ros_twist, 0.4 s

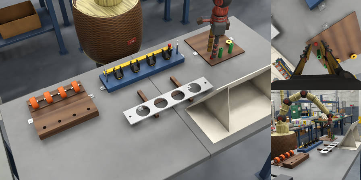R 635 136 56, 0 -1 -100, -72 70 -1, 34. Camera 1237 -832 992, -53 43 -73, 67 74 -5

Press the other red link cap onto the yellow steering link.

twist: {linear: {x: -0.001, y: -0.002, z: -0.038}, angular: {x: 0.00, y: 0.01, z: 0.00}}
gripper: {position: 0.028}
